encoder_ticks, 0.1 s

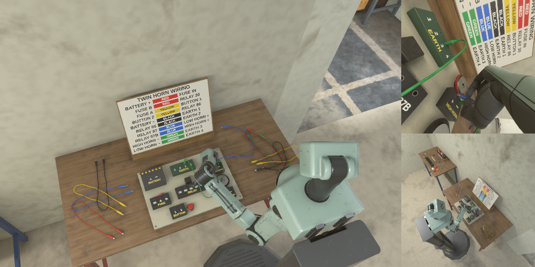R joints -29 0 114 -46 -86 8, 534 60 77, 6 -60 -80, 100 2 6, 0, tips 23 42 129, 25 65 131, 8 54 76, -14 52 67. Torso joints 676. Base. Camera -202 447 1574, 52 -21 -83, -34 -94 3
1714,2043,3345,1520,1070,2137,0,23,42,129,25,65,131,8,54,76,-14,52,67,676,0,0,2048

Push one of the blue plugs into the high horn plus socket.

1713,2047,3333,1511,1068,2130,0,24,48,126,26,60,129,8,54,77,-14,52,67,676,0,0,2048
